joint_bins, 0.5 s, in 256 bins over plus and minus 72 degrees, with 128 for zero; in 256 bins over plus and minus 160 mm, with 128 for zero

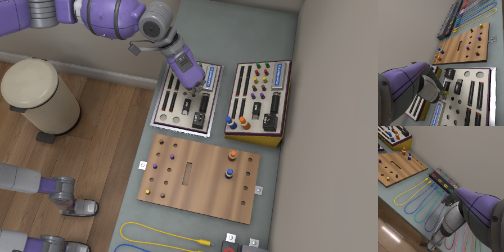R joints 24 33 -12 144 21 -103 33, 361 -192 130, -10 0 -99, 99 0 -10, 96, tips 15 -12 123, 21 106 124, 4 106 125, -13 107 122. L joints 46 52 -21 87 73 -59 -49, 533 337 67, 15 13 -98, -63 77 0, 0, tips 14 -37 125, 16 -56 126, 6 -43 69, -10 -41 61. Torso joints 449. Base. Camera 572 -119 914, -4 37 -93, 100 7 -2

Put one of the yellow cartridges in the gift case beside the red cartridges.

128 128 128 128 128 128 128 255 128 128 128 128 128 128 128 128 128 128 128 128 138 122 128 95 139 123 101 0 128 126 127 128 130 127 128 127 125 127 127 126 128 128 128 128
